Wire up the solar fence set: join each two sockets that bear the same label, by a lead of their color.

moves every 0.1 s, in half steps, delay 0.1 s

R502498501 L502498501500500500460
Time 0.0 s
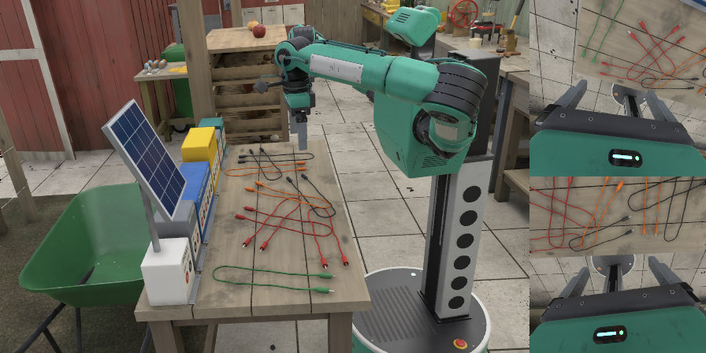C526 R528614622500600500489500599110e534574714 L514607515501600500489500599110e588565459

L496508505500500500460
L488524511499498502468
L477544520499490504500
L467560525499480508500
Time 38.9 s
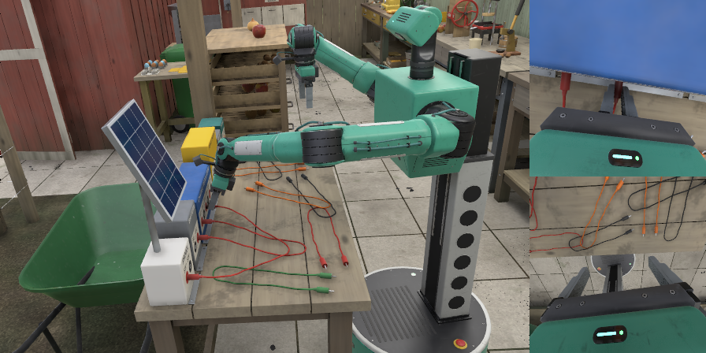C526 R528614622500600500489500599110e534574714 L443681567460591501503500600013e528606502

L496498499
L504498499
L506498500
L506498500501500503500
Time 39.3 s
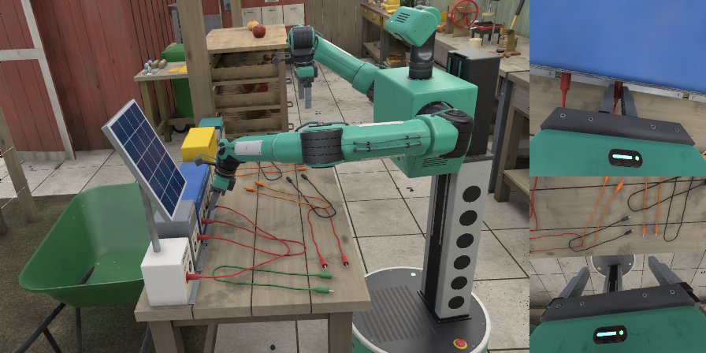C526 R527614622501600500489501599110e534574714 L443681567458591501503500600013e529605501

hold
hold
L506498500500500500517
hold
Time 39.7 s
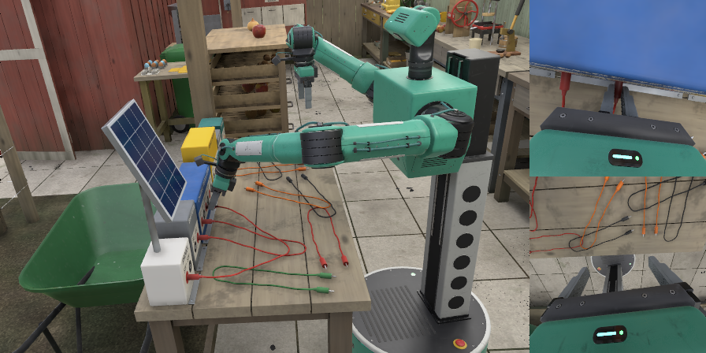C526 R527614622501600500489501599110e534574714 L443681567457590501503500600013e529605500

L504496499
hold
L503496499
L513482498
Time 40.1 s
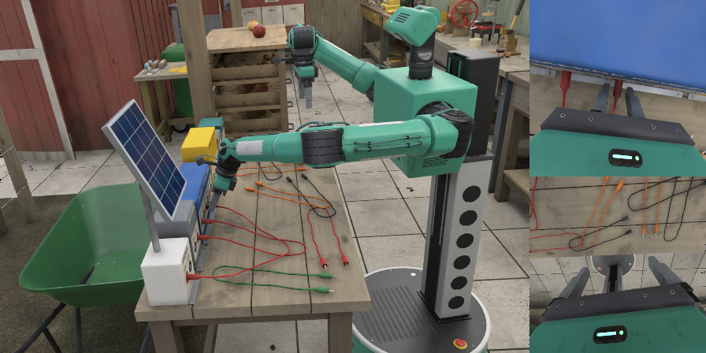C526 R528614622500600500489501599110e534574714 L444681567457590501503500600030e529605500

L526466492
L547456473e521468463
L566458454500500500536e534464442
L575464438500502500500e546470425
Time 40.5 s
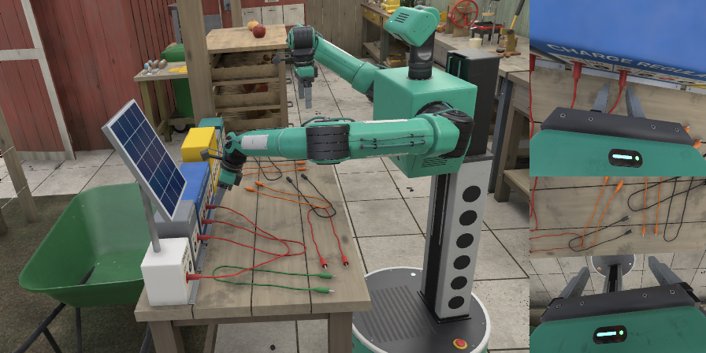C526 R528614623501600499489501599110e534574714 L451674563457590501503500600033e532601495

L580472430
L581478426501502498500
L581480426501504498500
L581480428e570490422
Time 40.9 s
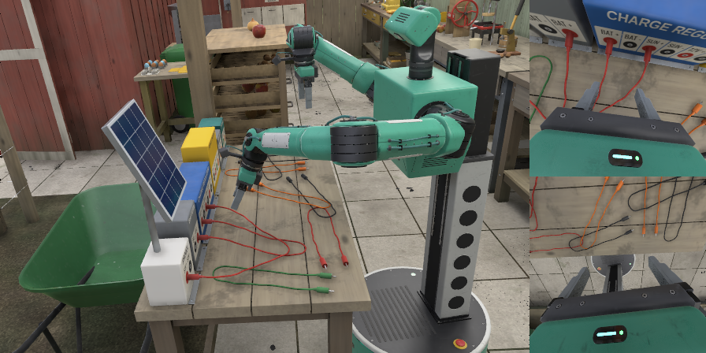C526 R528614622501600499489501599110e534574714 L467668549457590502504500600066e544595478

L583480428499504497500e575490426
L583480426e581496428
L583480426498504499500e586504429
L581480426500504500500e594510432
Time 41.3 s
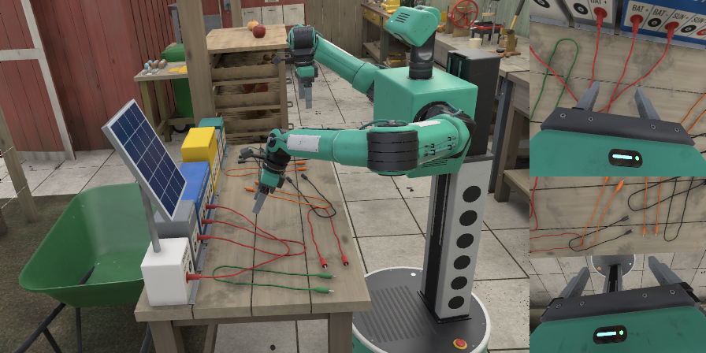C526 R528614622501600499489501599110e534574714 L484664534457590503507500600066e560593461

L581480426e599514436
L581480428501502498500
L583480428499504497500
L583480428499504497500
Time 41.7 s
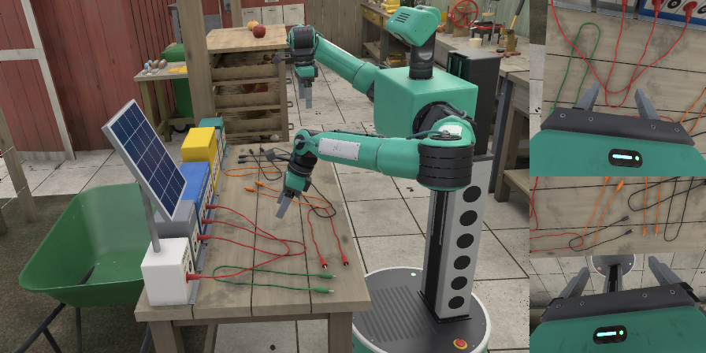C526 R528614622501600500489501599110e534574714 L499660520457590504509500600066e582596447

L581478428
L581480428500504500500
L581480428500504500500
L583480428501504498500
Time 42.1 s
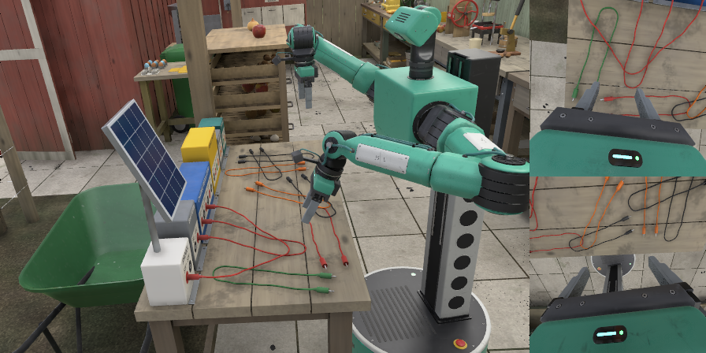C526 R528614622501600500489501599110e534574714 L516656505457590505512500599066e608606438

L583478428
L580478430498502499500
L577480433498502499500e596572515
L563484443e575564516
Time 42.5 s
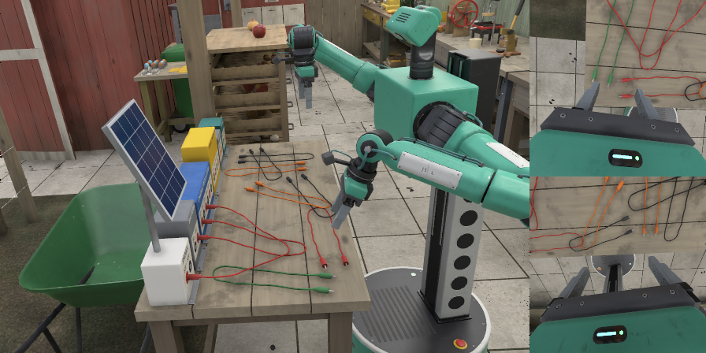C526 R528614622501600500489500599110e534574714 L533652489458590506514500599066e634621437

L548486457
L532490473
L520494485
hold
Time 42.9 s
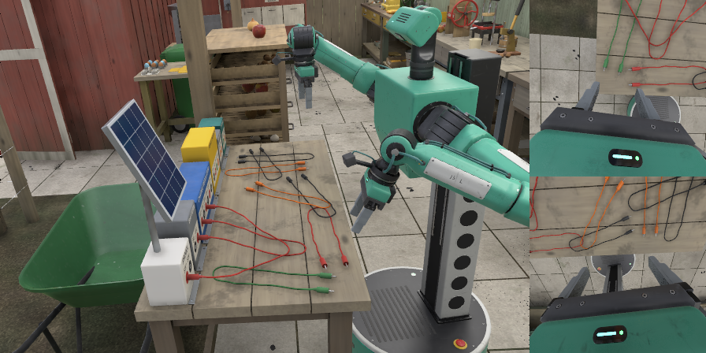C526 R528614622501600500489500599110e534575714 L544649479458591506515500599066e647632441

L504498499
L502498501
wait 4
L501498504
hold
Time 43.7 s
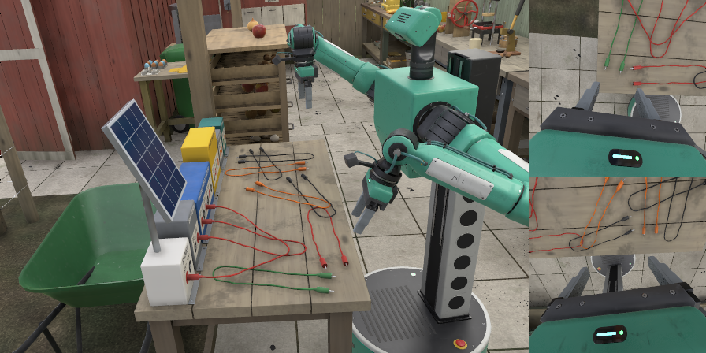C526 R528614622501600500489500599110e534575713 L545649478458591506514500599066e648632441

hold
hold
B501503499
B502511499
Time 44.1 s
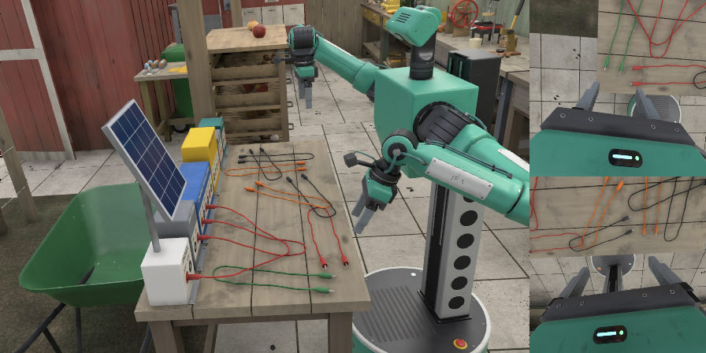C526 R528614622501600500489500599110e534575713 L545649479458591506515500599066e648632441

B503522500
B505534501
B506544501
B507553500
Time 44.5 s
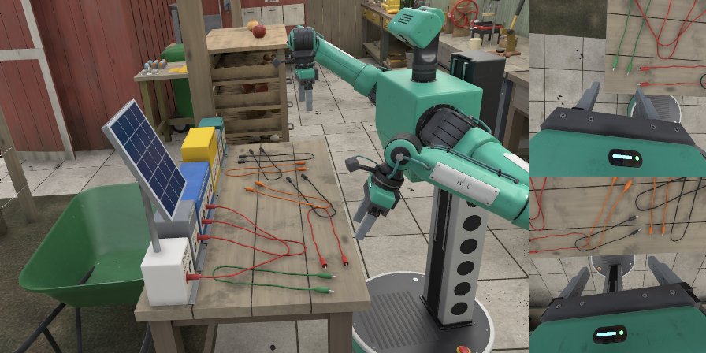C526 R527614615501600499489501599110e534575705 L544648471458591505515501599066e647632432

B508559500
B509563500
B509565501
B509566501
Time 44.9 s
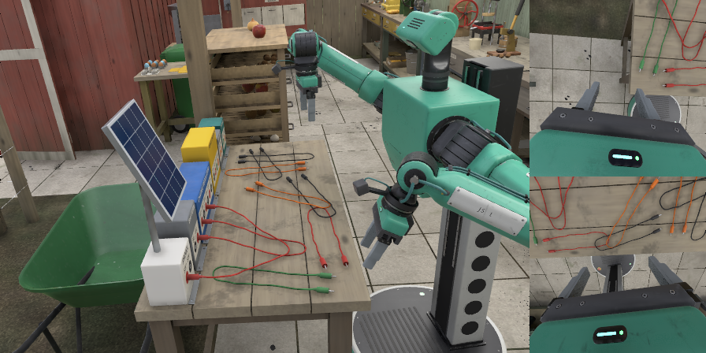C526 R527614589501600500489500599110e533575680 L544649446458591506514500599066e647632408

B509563500
B508557500
B507550500
B505542501
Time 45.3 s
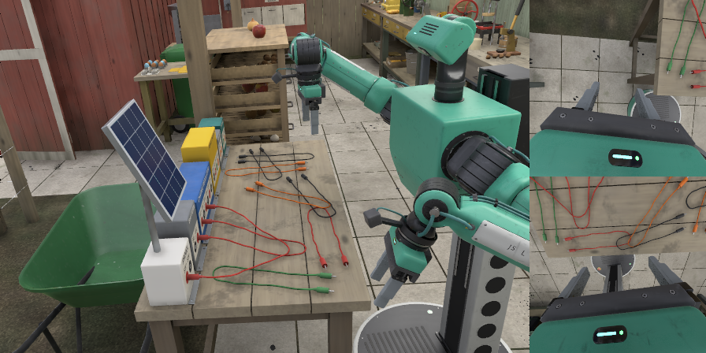C526 R526614558501600500489500599110e532575653 L543649415458591506514500599066e646632381

B504532500
B503520500
hold
hold
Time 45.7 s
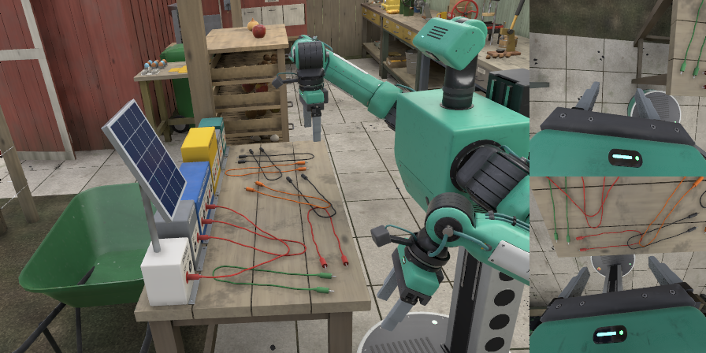C526 R526614546500600500489500599110e532575639 L543649403458591506514500599066e646632366

hold
hold
hold
hold
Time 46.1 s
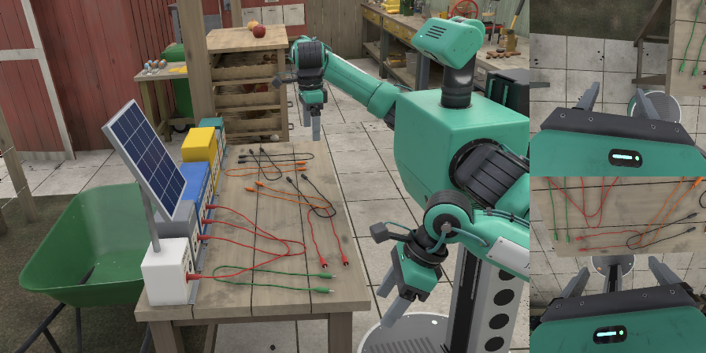C526 R526614547501600499489501599110e532575639 L543649404458591506514500599066e646632366

hold
hold
hold
hold
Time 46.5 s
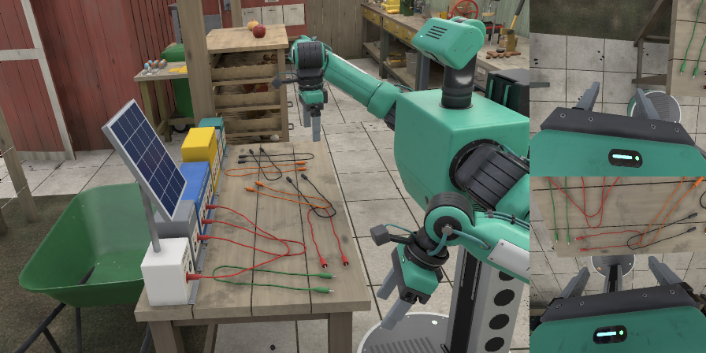C526 R526614547501600500489500599110e532575638 L543649404458591506514500599066e646632366

hold
R502500501498502499500
R504500501495504496500
R507502498489508490500
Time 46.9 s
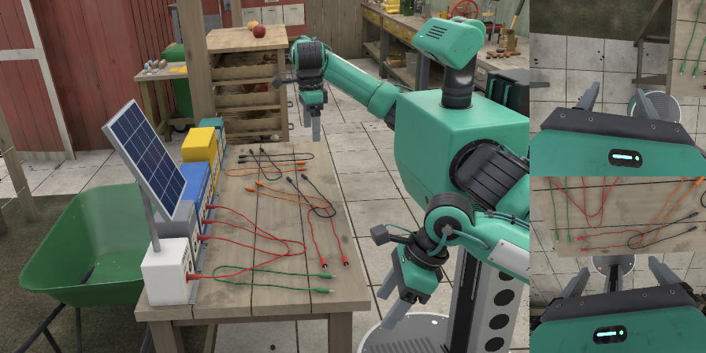C526 R526614547501600499490501599110e532575638 L543649404458591506514500599066e646632366

R509504497484512484500
R510504495479518480500
R511502491473524474500
R510498489468530468500
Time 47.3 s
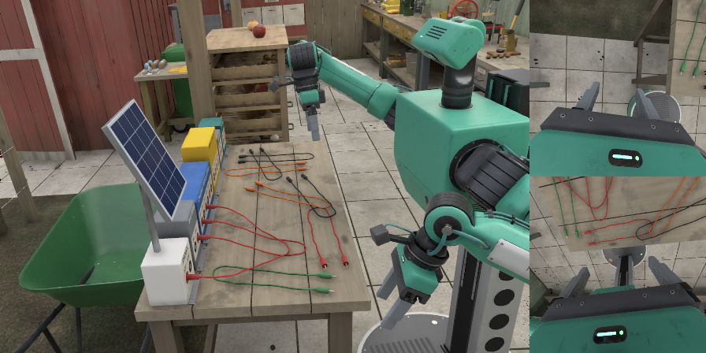C526 R527615545513598485502515599110e532579642 L543649404458591506514500599066e646632366

R508492488464536463500
R504484487459542459500e527550553
R495474490457548452500
R485464495455552445500
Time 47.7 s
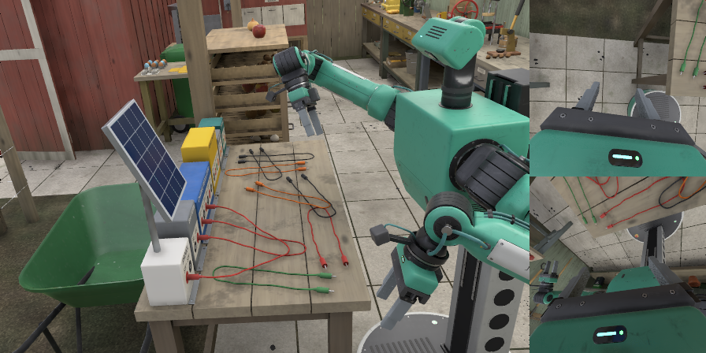C526 R528612542530583453536535586110e536589652 L543649404458591506514500599066e646632366

R468456502452558440500
R449450515452564436500
R431446532451568431500
R410444555449570424500
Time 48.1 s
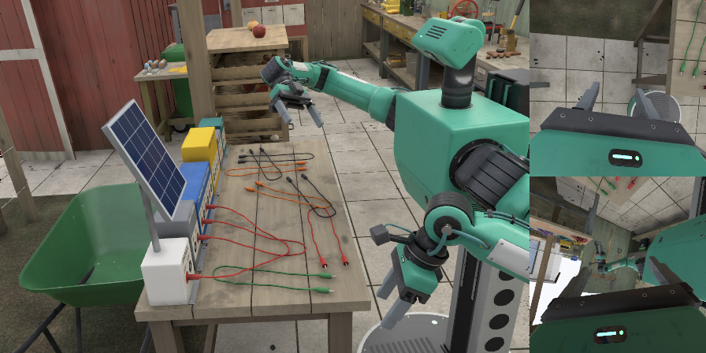C526 R519603544530545416583531547110e546602665 L543649404458591506514500599066e646632366

R392450580446574421500
R375462611445578417500
R367480642444580414500
R368500676442580415500
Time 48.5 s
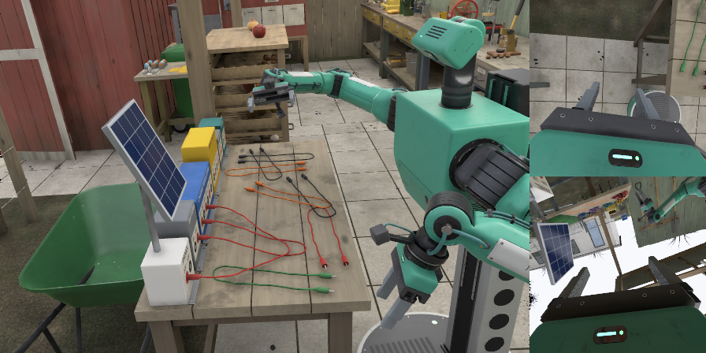C526 R494594563490500401597480490110e564614677 L543649404458591506514500599066e646632366

R376524705442582415500
R393548734439584417500
R422568756438588421500
R459586773438590425500
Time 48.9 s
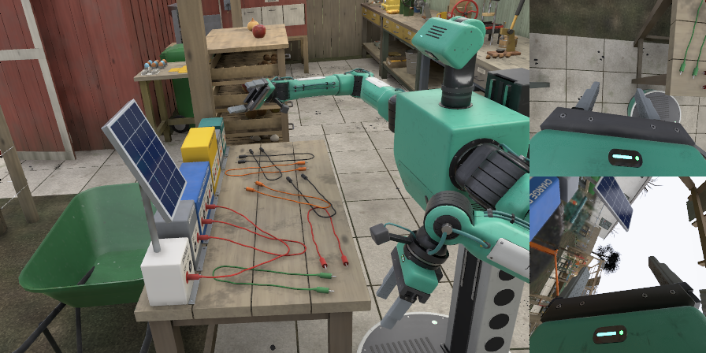C526 R469601609430486430549419467110e589617685 L543649404458591506514500599066e646632366

R493594769437590431500
R504584718432582438500
R487564622430564450500e506492500
R467552537430546456500e455518502
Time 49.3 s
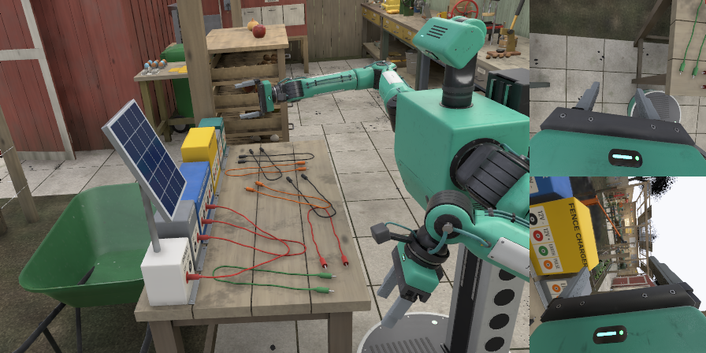C526 R466619660401510486490401503110e611612686 L543648404458591506514500599066e646632366

R463552492433536459500
R482558484437534456500
R516568508440538451500
R555574545445544450500
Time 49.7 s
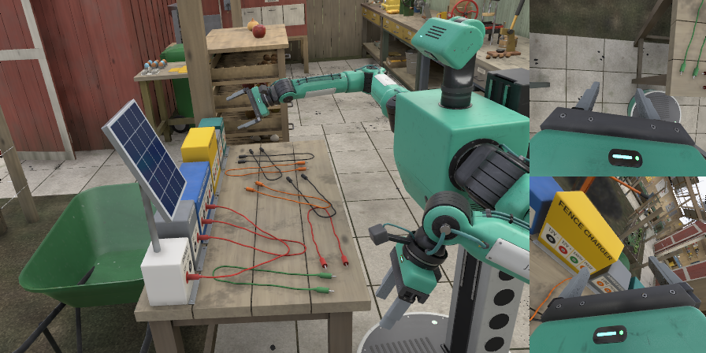C526 R461632660408539502468422554110e601615686 L543649404458591506514500599066e646632366

R582572569449546451500
R593564569452546455500
R593554556456542460500
R588544540461538464500
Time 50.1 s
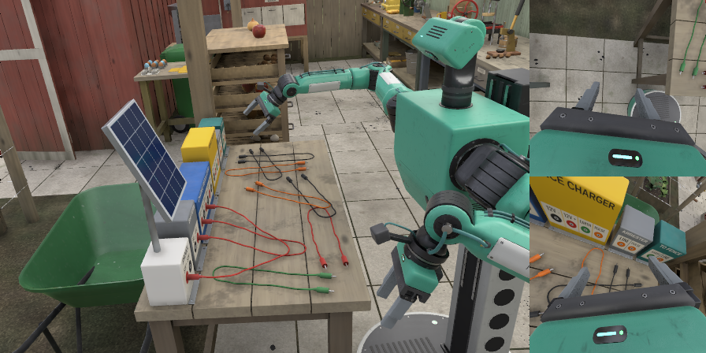C526 R478647674429570508472461588110e607613686 L543649404458591506514500599066e646632366

R582532527467532466500
R574524518472528470500
R565518513477522475500
R554512509481518481500
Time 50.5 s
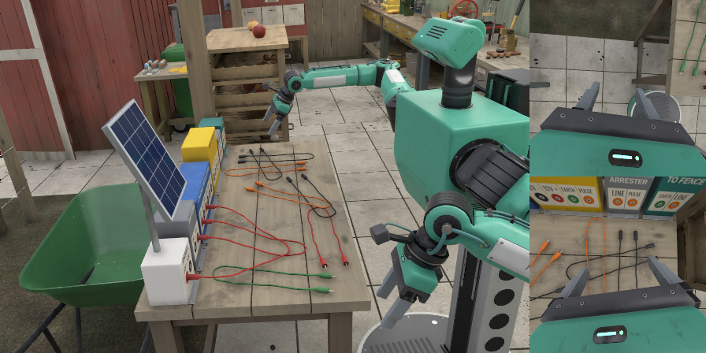C526 R494654679448586504488488599110e614610685 L543649404458591506514500599066e646632366

R541506503484514484500
R529502501489510490500
R519500500494506494500
hold
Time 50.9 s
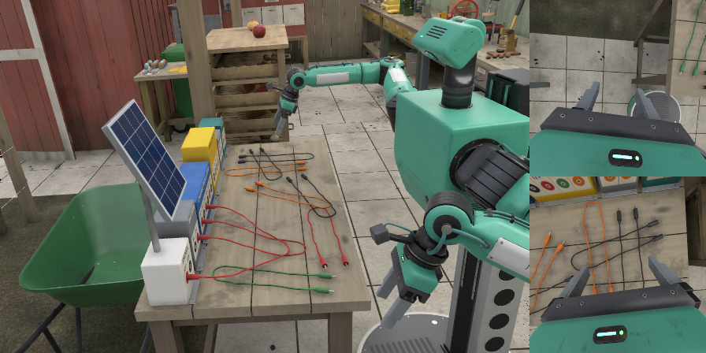C526 R501656680457590499496499600110e618608685 L543649404458591506514500599066e646632366

hold
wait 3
R503496499
hold
hold
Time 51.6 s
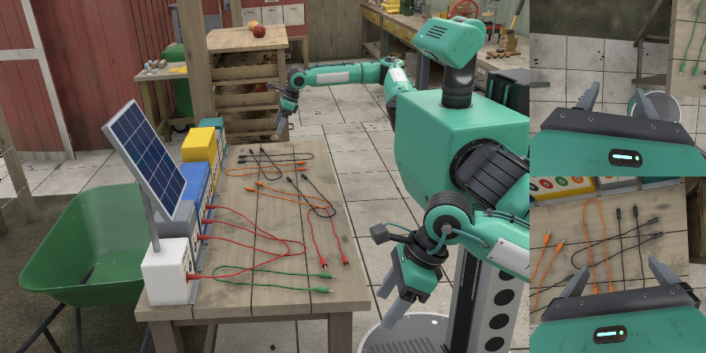C526 R502656680458591499497500600110e618608685 L543649404458591506514500599066e646632366

hold
R487506500500500500460
R468516502500500500460
R447530501500502500462
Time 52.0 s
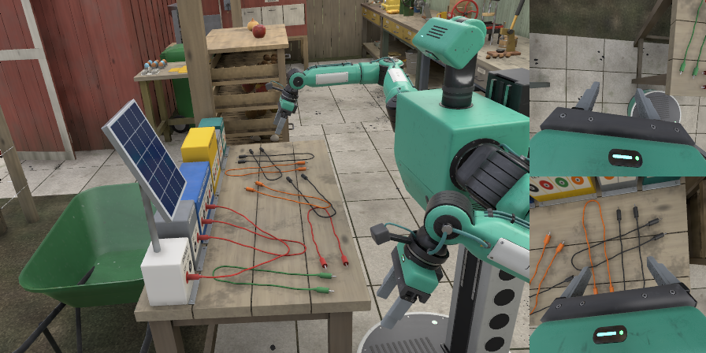C526 R501656680458591499497500600104e617608685 L543649404458591506514500599066e646632366

R430538502500504500500
R421542503500506500500
R417544502499506502500
R419546503
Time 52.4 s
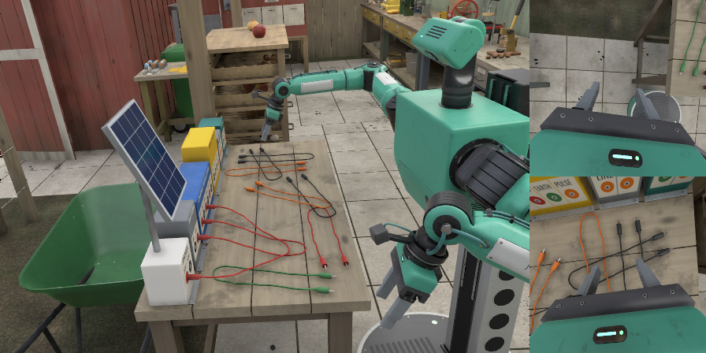C526 R485665681458591499500500600066e603613686 L543649404458591506514500599066e646632366

R425546503502504501500
R441542501
R460534501
R479522501
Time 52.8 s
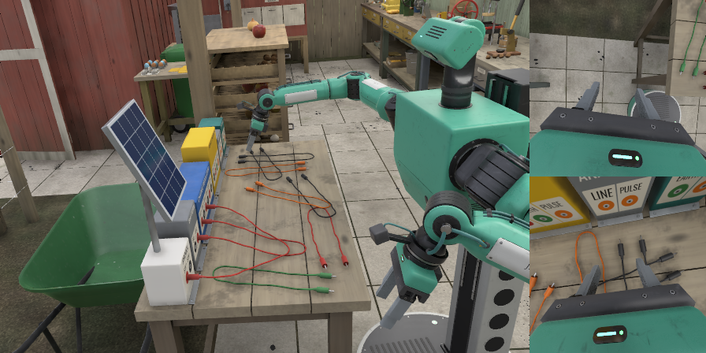C526 R470675681458591501502500600066e587619684 L543649404458591506514500599066e646632366

R492512499
R498504499499502502500
hold
hold
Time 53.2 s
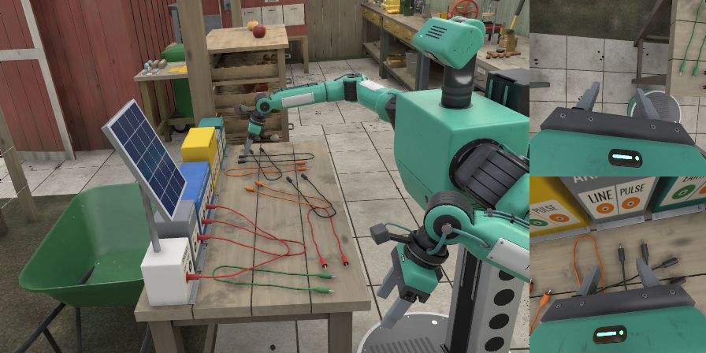C526 R467678681458591501503500600066e583621684 L543649404458591506514500599066e646632366

hold
R496516505500500500460
R488536511
R478554510502502501500
R475560511
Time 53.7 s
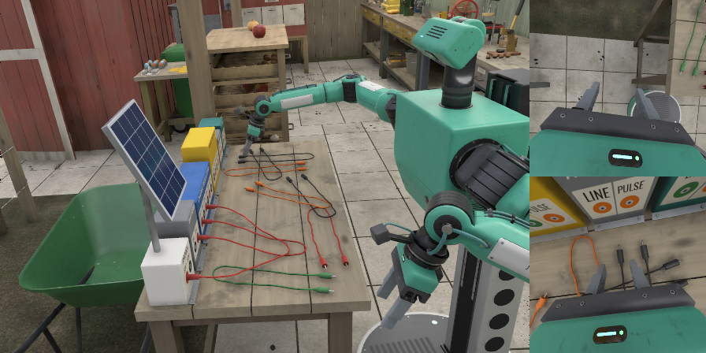C526 R467681682458591501503500600043e582622683 L543649404458591506514500599066e646632366

R479550506
R487532502
R494514498500500500500
hold
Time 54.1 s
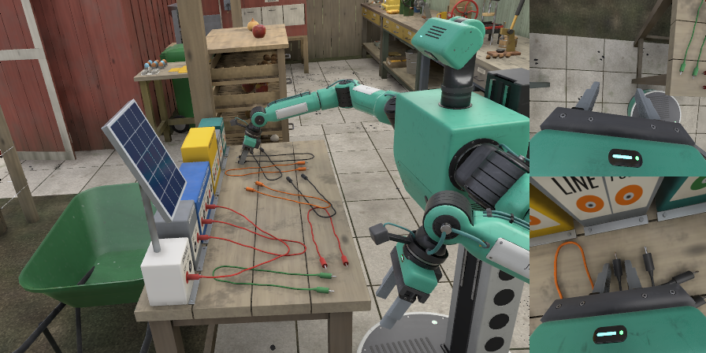C526 R461693683458591502504500600026e576626681 L543649404458591506514500599066e646632366

hold
R500504500500500500474
hold
hold
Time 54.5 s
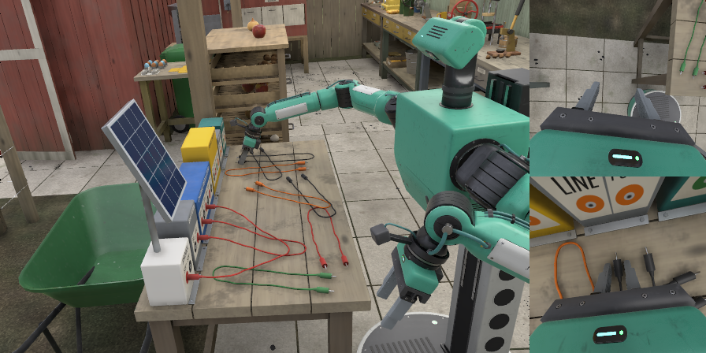C526 R461693683458591501503500600014e576626681 L543649404458591506514500599066e646632366

hold
R501502504
R501486504
R501466503
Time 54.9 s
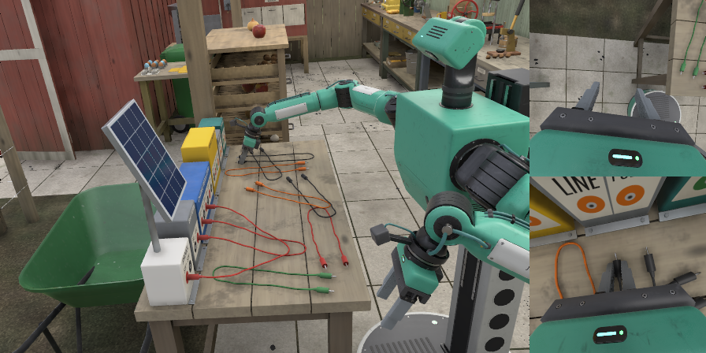C526 R461693683458591501504500600014e576626681 L543649404458591506514500599066e646632366

R502436501
R504412499501500503500
R504400499502500507500
R504396501501500511500
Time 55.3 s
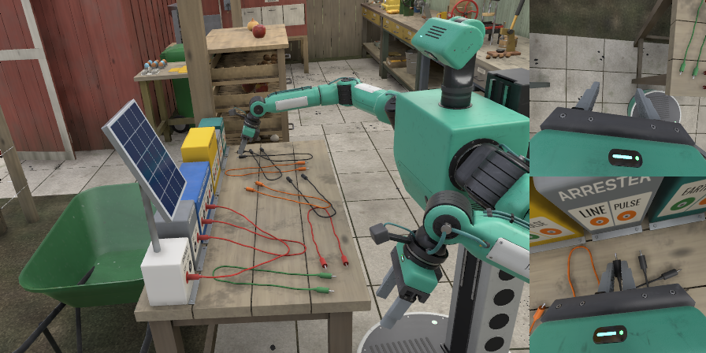C526 R461681684457590502504500600014e578624682 L543649404458591506514500599066e646632366

R503396503499500515500
R506396502499500516500
R506402500501500515500
R506412502501500515500
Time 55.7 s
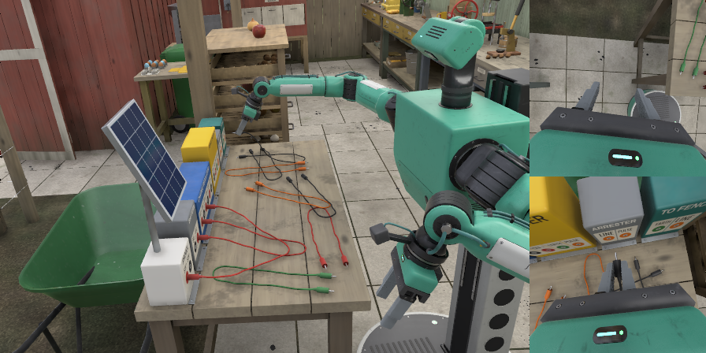C526 R462659684448586502504500600014e583620683 L543649404458591506514500599066e646632366

R504434501501500511500
R504456501499500508500
R503478499
hold
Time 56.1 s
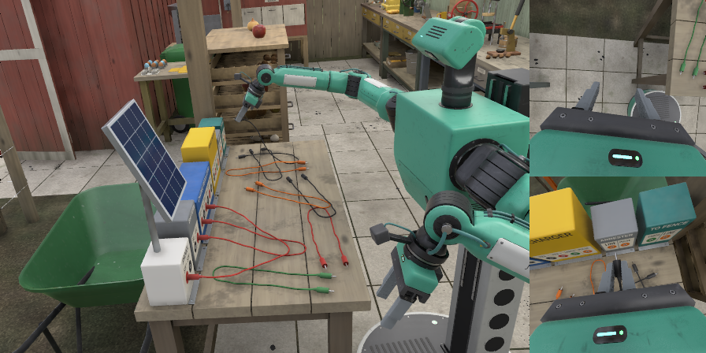C526 R462645684442581502504500600014e586618684 L543649404458591506514500599066e646632366

hold
R501498498
R503494499
R502474501501500504500
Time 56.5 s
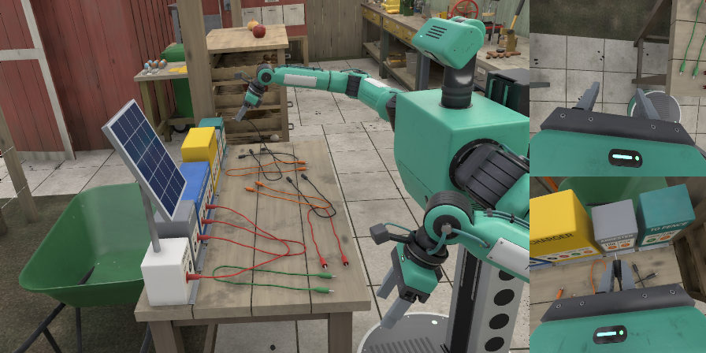C526 R462644684441581502504500600014e586618684 L543649404458591506514500599066e646632366

R504450501501498509500
R506422502500498513500
R508400503501500517500
R508386503500500519500
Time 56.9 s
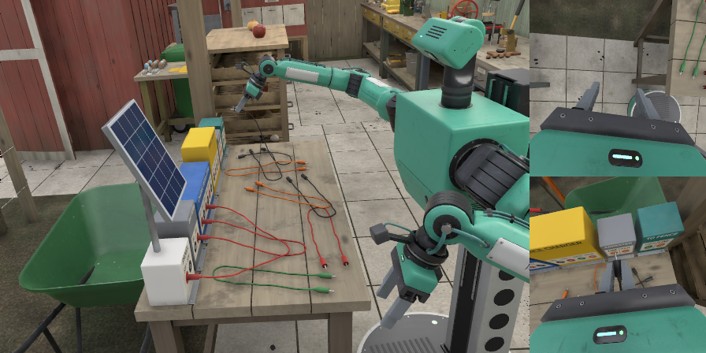C526 R463635685437577502503500600014e587617684 L543649404458591506514500599066e646632366

R508380503502500520500
R508378503502500520500
R508378503502500520500
R508378503499498521500
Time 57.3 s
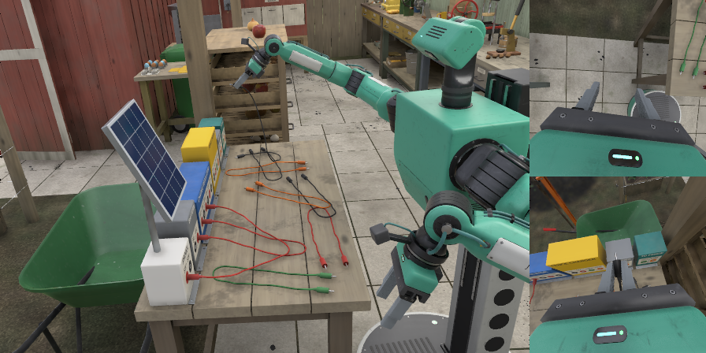C526 R464607686425566503503499600014e587616684 L543649404458591506514500599066e646632366

R508378503499498521500e475492492
R509380503501500521500e470486490
R510378501501500521500e463486490
R510378501502500520500e458484486
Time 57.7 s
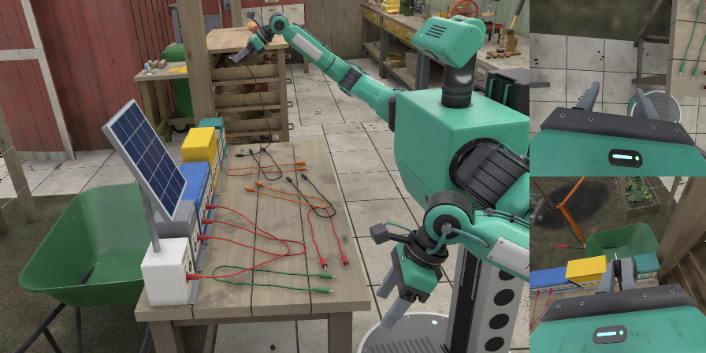C526 R466582686416555502502500600014e581615683 L543649404458591506514500599066e646632366

R508378501500500519500
R509380503501502515500
R512382502501500511500
R512380502500500506500
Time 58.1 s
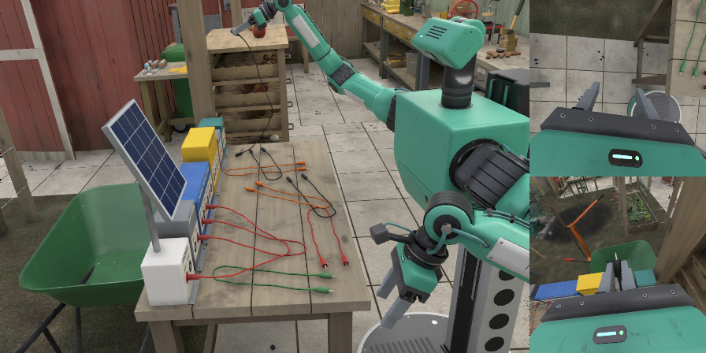C526 R467556687410544502502500600014e570610679 L543649404458591506514500599066e646632366

R511382499
R512384489
R512386477
R509396453e470418450
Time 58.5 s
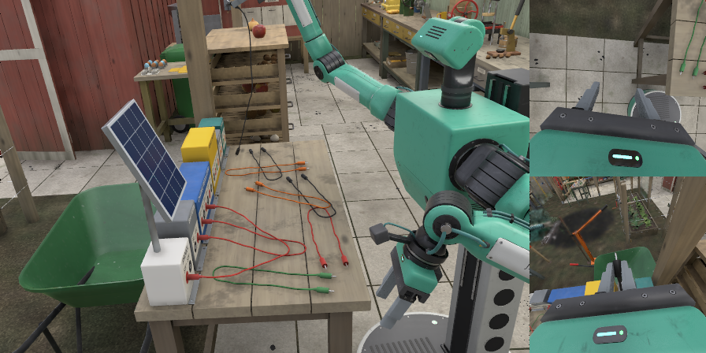C526 R469532686410543501501500600014e556595670 L543649404458591506514500599066e646632366

R507414429e478436457
R501440408e478462465
R497466394e475484473
R495488389e477500482
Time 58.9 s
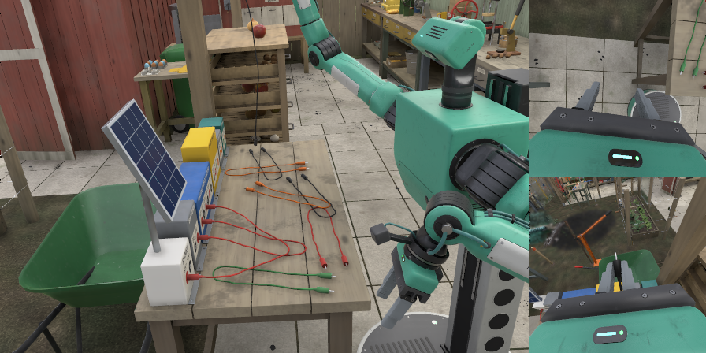C526 R470516669410543502502500600014e551580661 L543649404458591506514500599066e646632366

R495500387500500500500e479506487
R495504387
R496504385
R496504385
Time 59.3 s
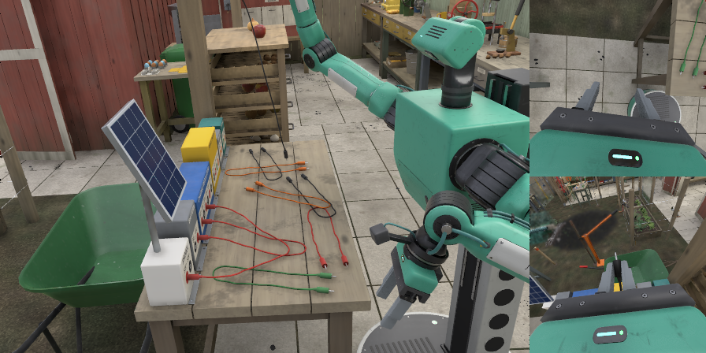C526 R469516648410543502502499600014e546580657 L543649404458591506514500599066e646632366

R494504384
R495504387
R495504387e471488461
R495504387e473486460
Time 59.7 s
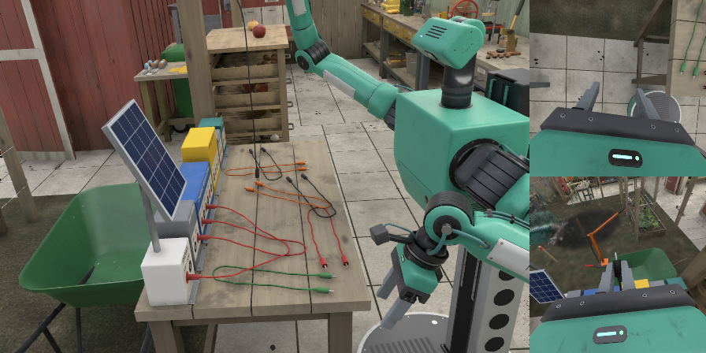C526 R467517623410543502502499600014e539579650 L543649404458591506514500599066e646632366

R495504387
R495508387
R497516387
R498524390499498502500
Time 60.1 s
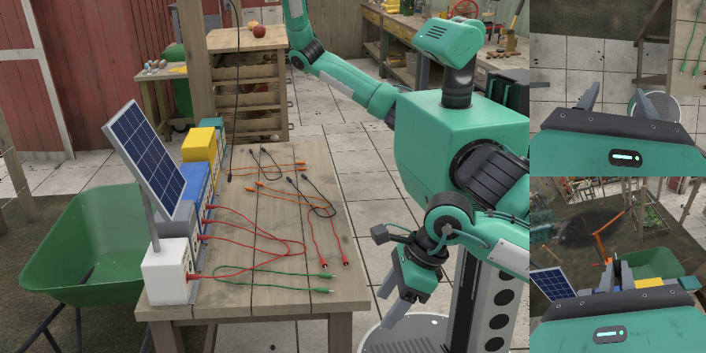C526 R465519596410543502502499600014e532575640 L543649404458591506514500599066e646632366

R498534396e472502457
R500550403e472510463
R503562408e471520467
R504574417e474526477
